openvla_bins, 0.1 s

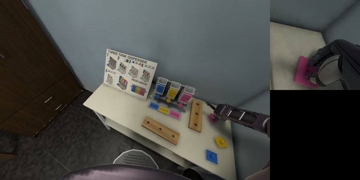R 545 186 661, 1 61 79, 95 -24 17, 10, tips 13 27 104, 20 49 105, 6 50 105, -8 33 52, -17 33 47. Base. Head 7 52. Camera 668, 0 -61 -79

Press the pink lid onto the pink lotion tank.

128 125 124 128 128 128 0 128 128 128 128 128 128 128 128 128 128 128 128 128 128 128 128 128 128 128 128
